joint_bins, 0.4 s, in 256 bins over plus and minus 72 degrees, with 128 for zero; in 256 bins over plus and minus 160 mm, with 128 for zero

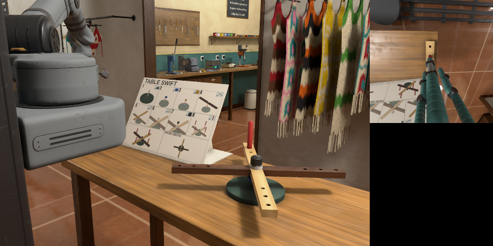R joints -85 37 59 64 -18 67 166, 393 511 133, 0 0 -100, -69 73 0, 38. Torso joints 890. Base. Camera -197 -560 400, 70 67 -24, 69 -72 -1

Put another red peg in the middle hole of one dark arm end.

124 133 138 124 130 121 129 76 129 128 128 128
